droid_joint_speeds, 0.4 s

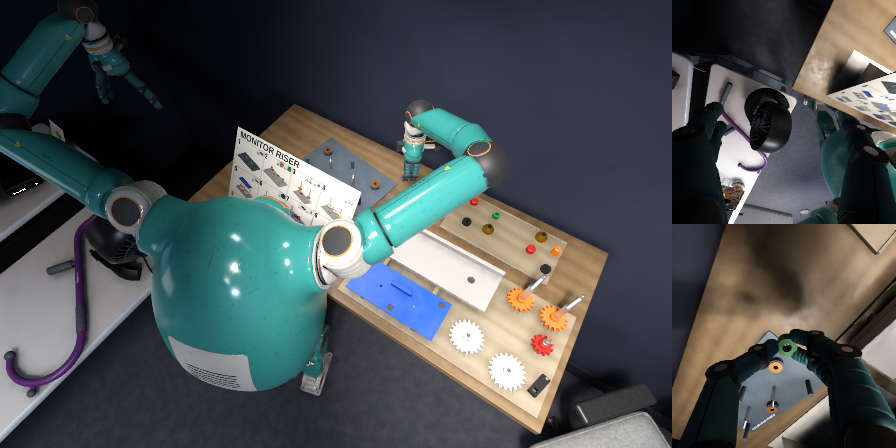R joints 115 78 -113 100 -72 67 21, 482 -327 944, 0 1 -100, -97 -26 -1, 11, tips 0 -13 145, 12 14 146, -12 15 146. L joints 149 104 -102 104 -61 115 -58, 332 410 1215, -1 -1 -100, 0 -100 1, 126, tips 0 75 145, 12 -74 147, -12 -74 147. Torso joints 464. Base. Camera -321 -329 1876, 51 16 -84, 24 -97 -3

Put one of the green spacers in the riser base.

[0.04, -0.55, 0.13, -0.09, 0.07, -0.01, 0.44, 1.00, 0.000, 0.000, 0.000, 0.000, 0.000, 0.000, 0.000, 0.000, 0.000, -0.01, 0.00, -0.01, 0.00, 0.00, -0.01, 0.00, 0.00, 0.000, 0.000, 0.000, 0.000, 0.000, 0.000, 0.000, 0.000, 0.000, 0.001, 0.000, 0.000, 0.000]
